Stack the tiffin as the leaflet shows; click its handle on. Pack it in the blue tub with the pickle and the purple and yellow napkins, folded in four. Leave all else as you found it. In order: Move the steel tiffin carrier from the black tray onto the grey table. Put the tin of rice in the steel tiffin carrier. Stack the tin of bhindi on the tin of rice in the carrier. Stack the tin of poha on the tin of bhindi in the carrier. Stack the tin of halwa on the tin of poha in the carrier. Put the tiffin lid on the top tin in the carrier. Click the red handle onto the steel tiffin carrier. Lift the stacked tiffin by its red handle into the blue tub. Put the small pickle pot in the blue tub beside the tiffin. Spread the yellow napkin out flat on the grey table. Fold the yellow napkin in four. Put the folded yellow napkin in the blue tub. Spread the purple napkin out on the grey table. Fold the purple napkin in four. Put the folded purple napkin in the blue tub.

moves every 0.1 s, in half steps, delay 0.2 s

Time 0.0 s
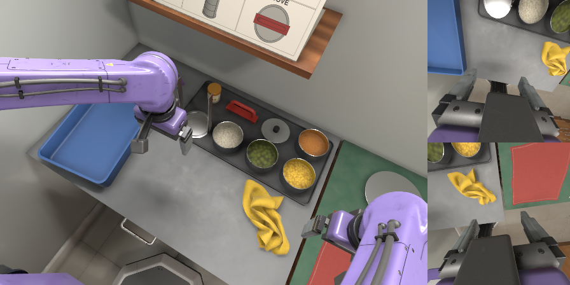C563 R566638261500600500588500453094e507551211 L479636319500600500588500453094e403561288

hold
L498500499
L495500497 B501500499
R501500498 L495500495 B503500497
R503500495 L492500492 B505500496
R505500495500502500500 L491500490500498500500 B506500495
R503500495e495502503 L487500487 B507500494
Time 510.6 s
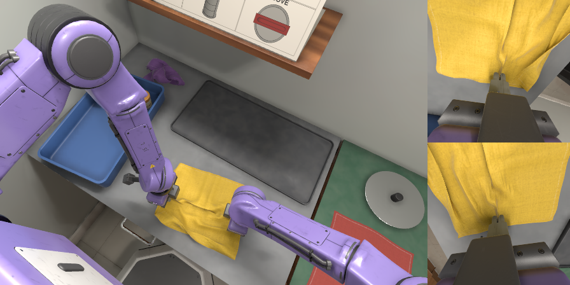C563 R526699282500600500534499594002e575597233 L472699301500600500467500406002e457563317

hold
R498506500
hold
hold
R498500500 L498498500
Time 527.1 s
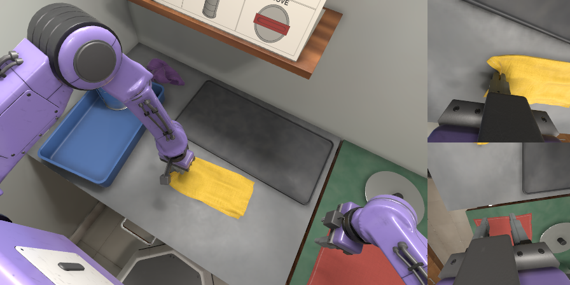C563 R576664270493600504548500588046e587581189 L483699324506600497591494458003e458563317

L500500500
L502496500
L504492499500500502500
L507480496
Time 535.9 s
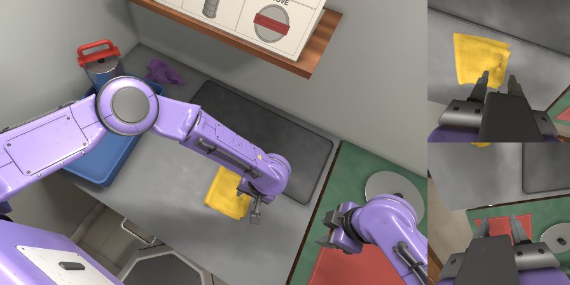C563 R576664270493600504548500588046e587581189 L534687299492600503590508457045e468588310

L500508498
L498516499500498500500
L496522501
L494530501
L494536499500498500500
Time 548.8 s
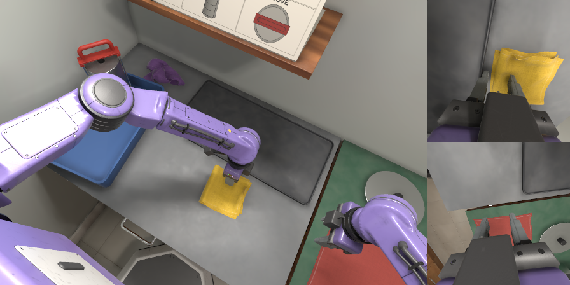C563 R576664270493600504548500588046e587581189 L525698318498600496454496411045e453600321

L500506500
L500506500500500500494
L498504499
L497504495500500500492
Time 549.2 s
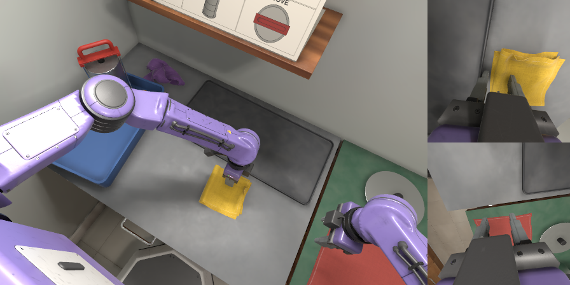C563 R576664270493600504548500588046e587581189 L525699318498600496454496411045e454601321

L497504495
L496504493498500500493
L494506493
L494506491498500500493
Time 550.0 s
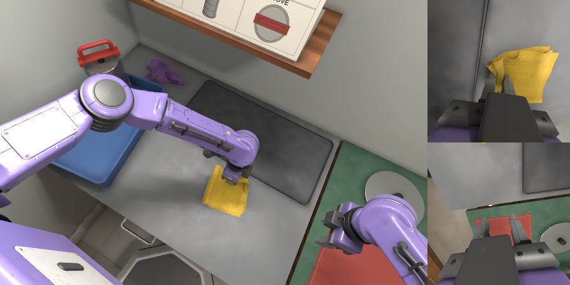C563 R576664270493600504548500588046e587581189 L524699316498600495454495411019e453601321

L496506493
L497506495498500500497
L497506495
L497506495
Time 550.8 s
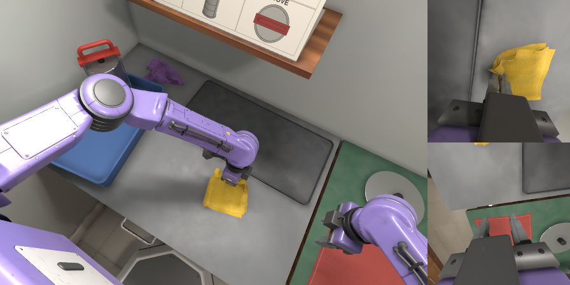C563 R576664270493600504548500588046e587581189 L523699314497600493454492411008e453601321

hold
L497506497
hold
hold
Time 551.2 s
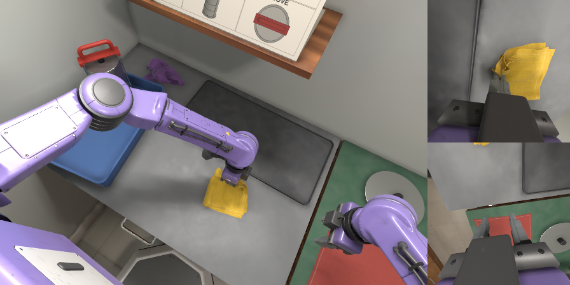C563 R576664270493600504548500588046e587581189 L523698314497600493454492411003e453600321

hold
L498498499
L497494497
L495486495
L494476493502500500500
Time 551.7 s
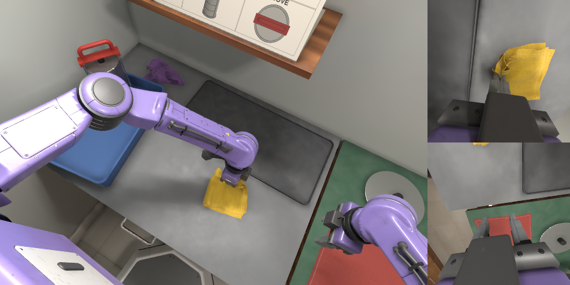C563 R576664270493600504548500588046e587581189 L523698314497600493454492411003e453600321

L494470493504500499500
L494468493
L494466493504500499500
L496468493
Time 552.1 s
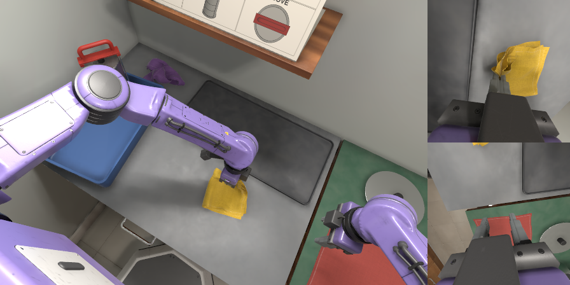C563 R576664270493600504548500588046e587581189 L522695313497600494454494411003e452597323

L496472493
L497480495502500500500
L497486497
hold
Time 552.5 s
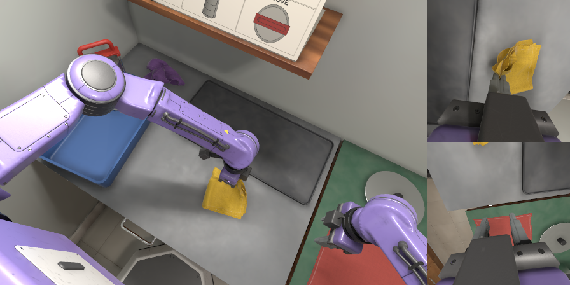C563 R577664270493600504548500588046e587581189 L521690311498600496454495411003e451592324

hold
L500500500
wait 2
L498494499e495504503
L497488495
L491476490
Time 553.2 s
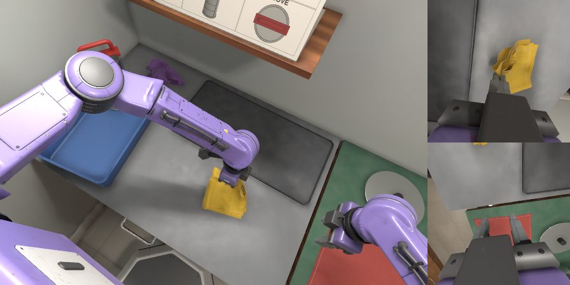C563 R576664270493600504548500588046e587581189 L521688311498600496454496411003e451591325

L488466484
L485456479
L484452477
L484450477500500500500
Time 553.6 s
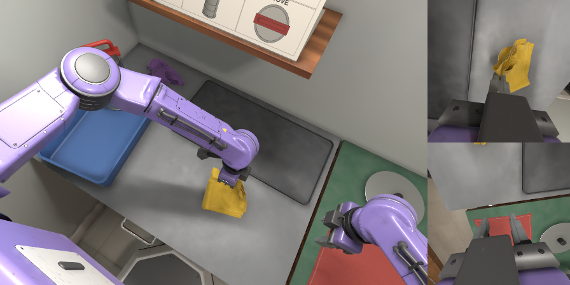C563 R576664270493600504548500588046e587581189 L520685310498600496454496411003e449589326

L482450477e482466510
L478450476502498500500
L474448477502494500500
L473446480504492499500
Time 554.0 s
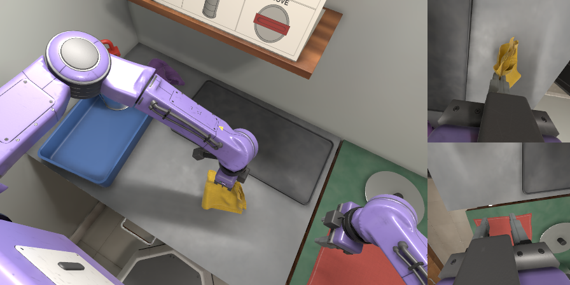C563 R577664270493600504548500588046e587581189 L518677306499600497454496411003e447582328

L469446483504488499500
L466448488504484499500
L463454492504480501500e469458507
L458464506504472501500
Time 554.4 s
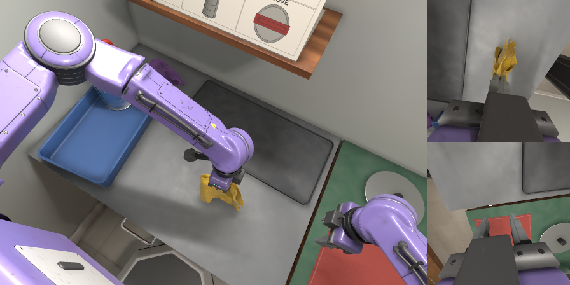C563 R576664270493600504548500588046e587581189 L513668303500600499458499409003e443575329

L455474517504466501500
L451480526504458501500
L450484531504456501500
L448484531507454502500e460470505
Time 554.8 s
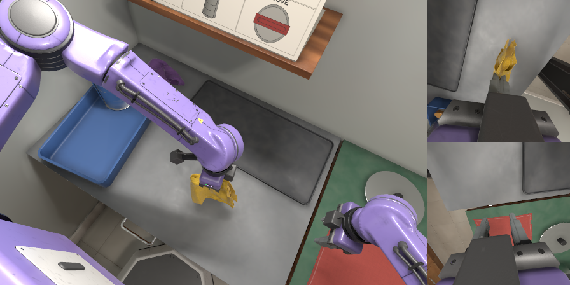C563 R576664270493600504548500588046e587581189 L507662303500600501471501404003e438568330

L450486531507454502500
L448486531507454502500
L450486532507456502500
L448486533507456502500
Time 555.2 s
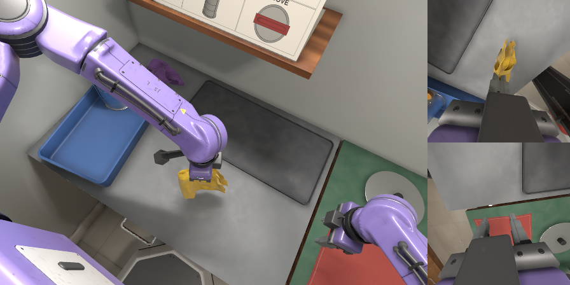C563 R576664270493600504548500588046e587581189 L498659308499600504497504400003e431563331

L448486533505454503500e457476500
L448484531506454501500e454478499
L448486531506454501500
L448486531507454502500
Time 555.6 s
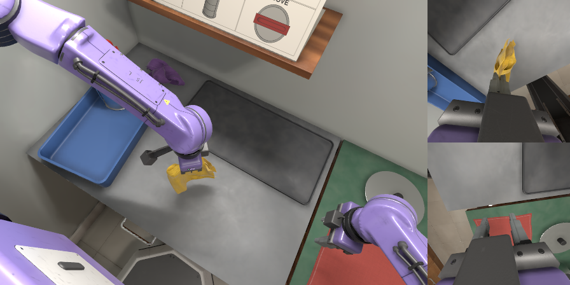C563 R576664270493600504548500588046e587581189 L490657313496600507522508403003e424558331

L448486531505454503500
L450486531505456503500
L453486528504458501500e460486495
L462488523504466501500
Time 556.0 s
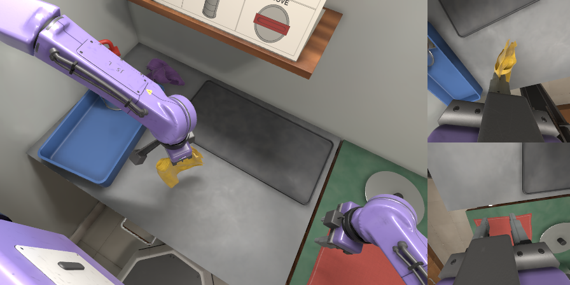C563 R576664270493600504548500588046e587581189 L481654318494599509547511412003e417554331

L471492517504476501500
hold
L493498504502494501500
hold
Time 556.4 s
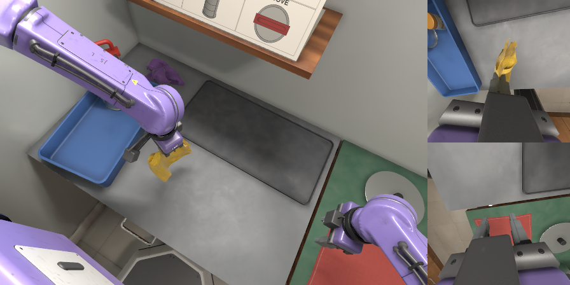C563 R576664270493600504548500588046e587581189 L474652322491599510564513424003e410552330

hold
L500500500
hold
hold
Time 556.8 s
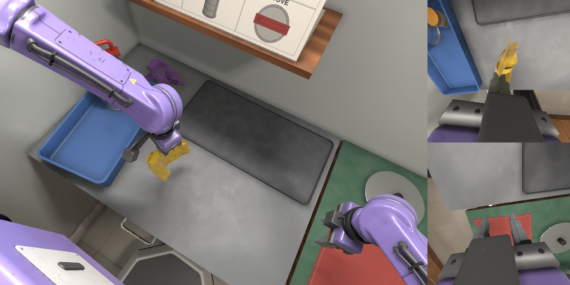C563 R577664270493600504548500588046e587581189 L474652323490599511566514426003e410551330

Le517472486
Le538444468
Le554422452
Le562420442
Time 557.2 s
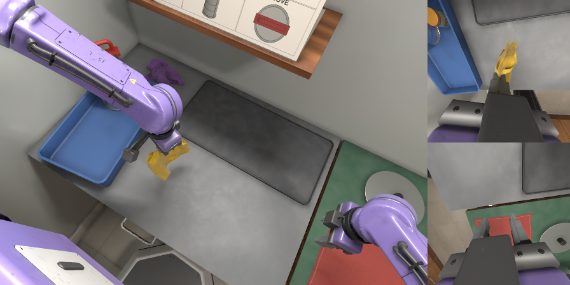C563 R576664270493600504548500588046e587581189 L474652323490599510566514426003e411550329

Le567424437
Le568432432
L499498502e553452446
Le531474468
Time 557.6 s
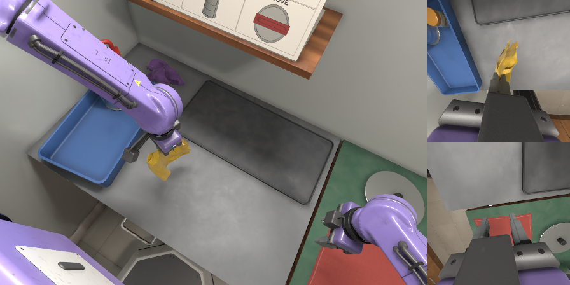C563 R577664270493600504548500588046e587581189 L474652323490599511566514426003e420538321

hold
hold
hold
hold
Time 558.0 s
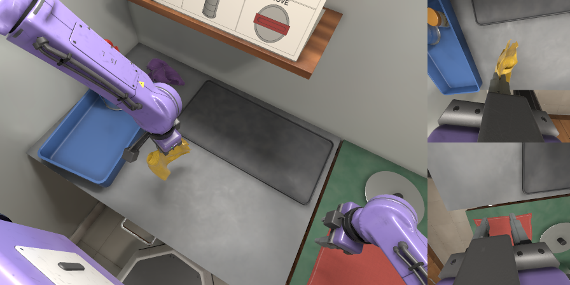C563 R577664270493600504548500588046e587581189 L474652323490599511566514426003e427532314

hold
hold
hold
hold
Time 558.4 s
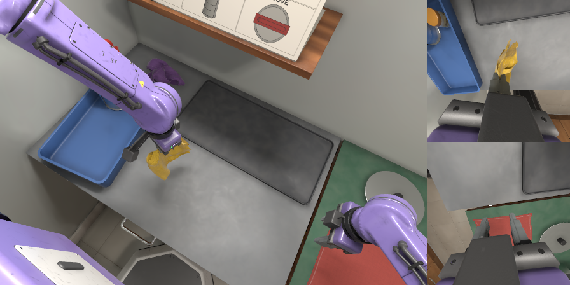C563 R576664270493600504548500588046e587581189 L474652323490599511566514426003e427532314

L498500500
L493500504500496500500
L482500510500494500500
L466500522500490498500
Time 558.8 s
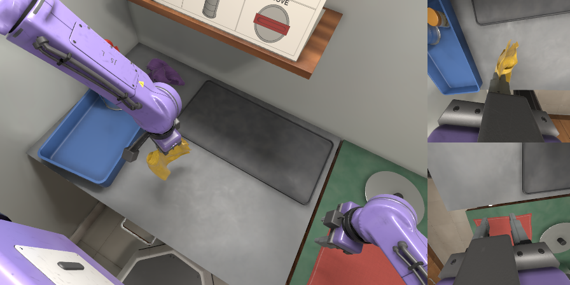C563 R576664270493600504548500588046e587581189 L473652323490599510566514426003e427532314

L451500534498486499500
L440498541498482499500
L433498545498478499500
L431498545500478498500e438502507
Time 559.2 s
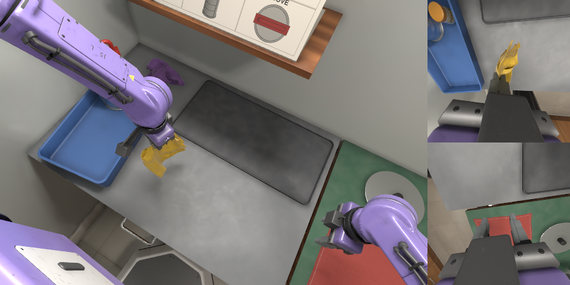C563 R577664270492600504548500588046e587581189 L468652327491599509570513430003e423531315

L431500547500478500500
L431500545500478500500
L429500548500478500500
L429498548500478498500e438506500
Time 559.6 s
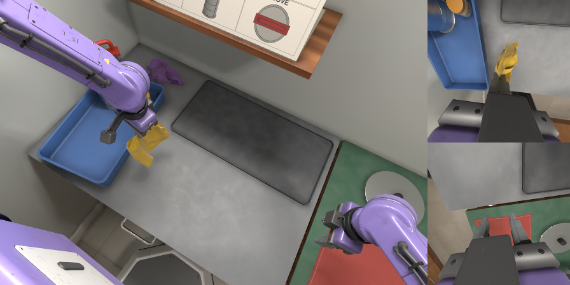C563 R576664270493600504548500588046e587581189 L458652333491599507577512438003e413531316

L431500547500480498500e438510500
L433502545498482499500
L436506542498484499500
L439508539498486499500
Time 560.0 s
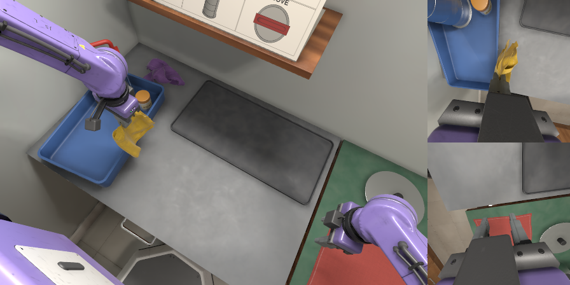C563 R576664270493600504548500588046e587581189 L445652342491599505585510449003e403532316

L443512536499488496500
L447514535499490496500e451522503
L448518533499492494500
L454520532499494496500
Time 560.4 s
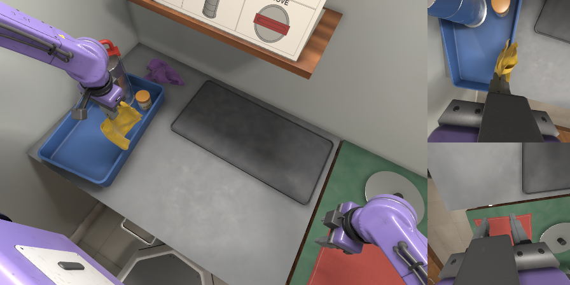C563 R576664270493600504548500588046e587581189 L436653348492600504589508455003e395535316

L459526526497494497500
L473534517497496497500
L486540510497498495500
L493546504
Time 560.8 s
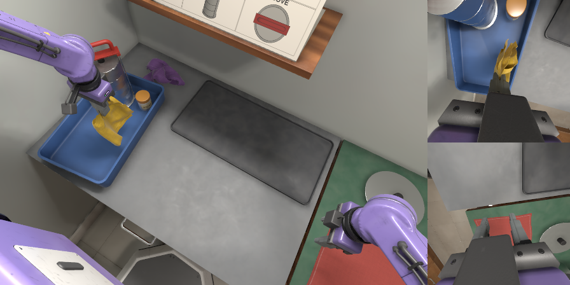C563 R576664270493600504548500588046e587581189 L427657354495600502591505459003e388539317

L496548501499500494500
L498548500e497534521
L498546500499500494500e496534519
L500536500e497528515
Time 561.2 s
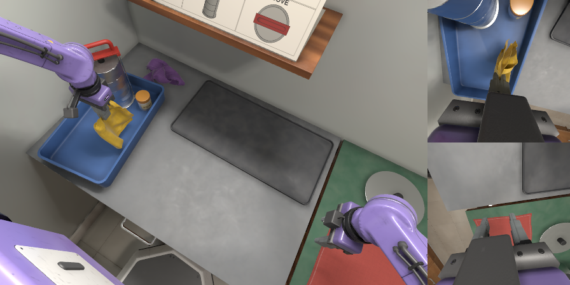C563 R576664270493600504548500588046e587581189 L426665354498600500591502459003e387544320

L500526500
L500514500
hold
hold
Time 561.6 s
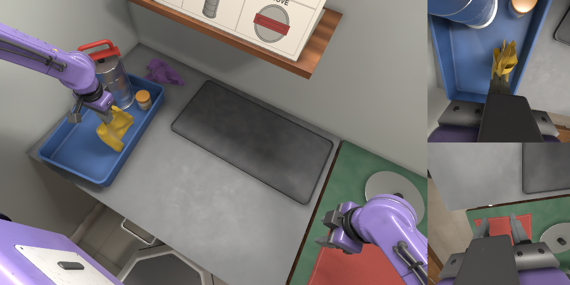C563 R576664270493600504548500588046e587581189 L426671355500600500591500459003e386548323

hold
hold
hold
hold
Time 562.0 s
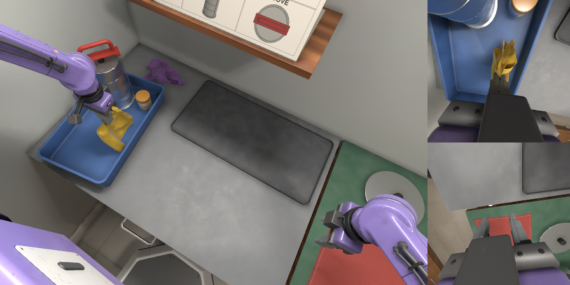C563 R576664270493600504548500588046e587581189 L426671355500600500591500459003e386549323

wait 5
L500504500
L498508500500498498500
L496518501499498496500
L494526501499500494500
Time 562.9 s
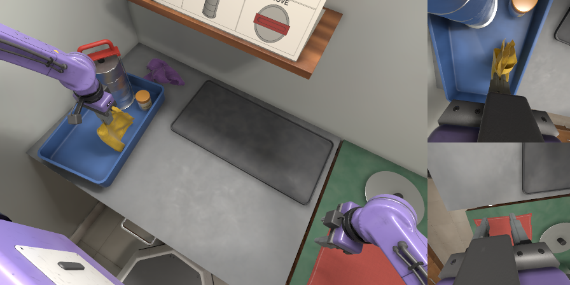C563 R576664270493600504548500588046e587581189 L426671355500600500591500459003e387549323

L493532504
L491534504499500496500
L489532505499500496500
L485530506
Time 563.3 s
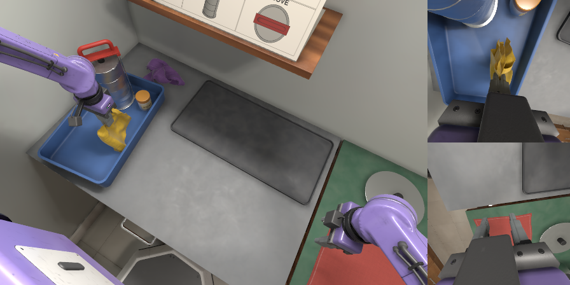C563 R576664270493600504548500588046e587581189 L425674355502600499591498459003e385552324

L481528509499500496500
L480526509e480530503
L478526509
L478526509
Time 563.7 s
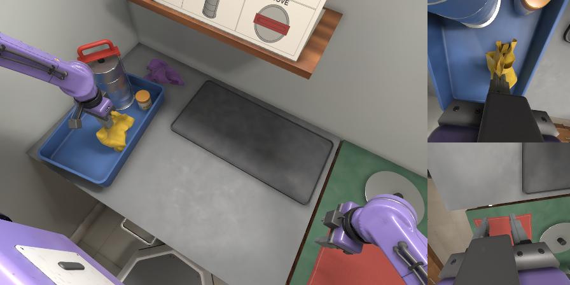C563 R577664270493600504548500588046e587581189 L423680356504600498591496459003e384556326

L480526509
L480526509500500498500
L481528509
L481528509
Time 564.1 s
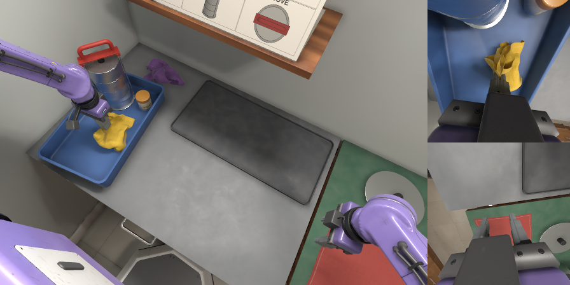C563 R576664270493600504548500588046e587581189 L420684357505600498591495459003e381561326

L481530507
L481528509
L483528506
L483526508
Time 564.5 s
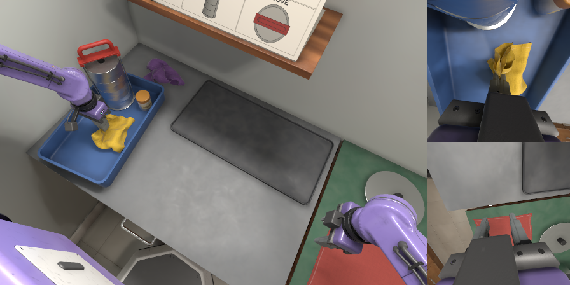C563 R576664270493600504548500588046e587581189 L416689359506600498591494459003e380565327

L487522505
L491516504
hold
L499504502
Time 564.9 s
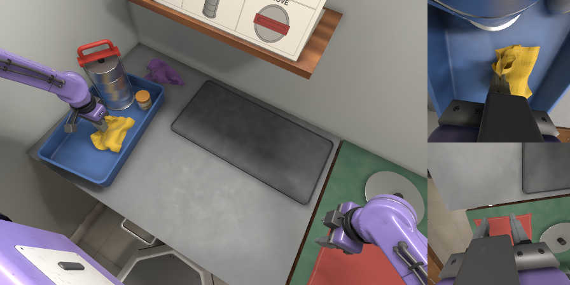C563 R576664270493600504548500588046e587581189 L413694360505600498591494459003e380568327

hold
hold
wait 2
L496500501501500504500
L491500504501500506500
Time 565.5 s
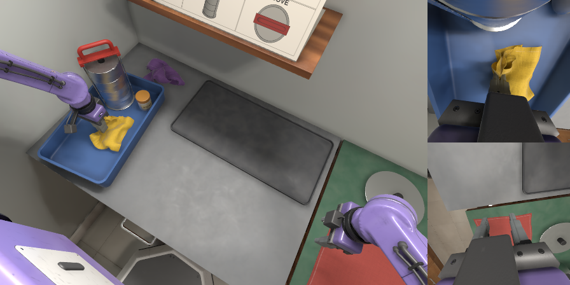C563 R576664270493600504548500588046e587581189 L413695360506600498591494459003e380569328

L483500508504500509500e514492505
L476502510505500513500e518490506
L470502511506500515500
L470502513506500517500
